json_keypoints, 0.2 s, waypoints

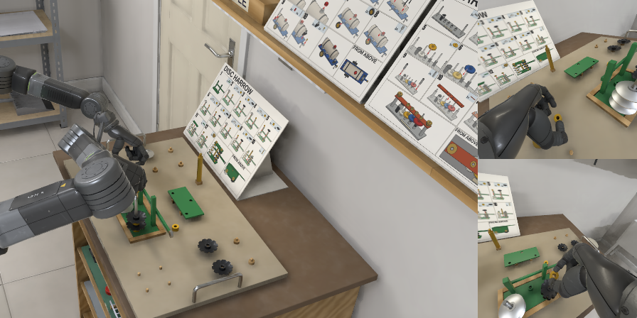R 482 -54 180, 30 29 -91, 71 -70 1, 6, tips 15 31 124, 16 60 126, 7 45 63, -10 42 56, -22 42 51. L 551 194 57, -14 -40 -91, -95 32 0, 17, tips 17 -24 107, 17 -69 107, 6 -44 74, -10 -40 66, -22 -39 60. Base. Camera 64 -1255 1157, 43 70 -56, 88 -46 9
{"right": {"points": [445.6, -89.1, 288.4, 472.7, -44.6, 179.5, 491.2, -63.0, 179.7], "thumb": [15.1, 31.3, 124.2], "index": [15.5, 59.8, 125.7], "middle": [6.6, 45.0, 62.7], "ring": [-10.4, 42.0, 56.3], "little": [-21.9, 41.6, 51.1]}, "left": {"points": [567.8, 242.2, 165.4, 533.8, 200.0, 56.8, 569.1, 188.0, 56.8], "thumb": [16.8, -24.2, 106.5], "index": [17.1, -69.2, 107.3], "middle": [6.5, -44.0, 73.8], "ring": [-9.8, -40.0, 65.7], "little": [-21.7, -39.0, 59.5]}, "base": [0.0, 0.0, 0.000]}

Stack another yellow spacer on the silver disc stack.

{"right": {"points": [445.5, -89.1, 287.9, 474.7, -46.9, 179.0, 488.9, -60.9, 179.1], "thumb": [16.2, 42.9, 121.1], "index": [17.5, 49.3, 121.6], "middle": [6.5, 45.0, 62.6], "ring": [-10.6, 42.2, 56.2], "little": [-21.5, 41.7, 50.9]}, "left": {"points": [568.6, 242.5, 154.6, 534.3, 201.0, 45.8, 569.7, 188.4, 45.9], "thumb": [16.8, -23.6, 106.2], "index": [17.1, -69.4, 107.3], "middle": [6.5, -43.9, 74.8], "ring": [-9.9, -40.4, 66.2], "little": [-21.0, -38.3, 59.4]}, "base": [-0.1, 0.0, 0.000]}
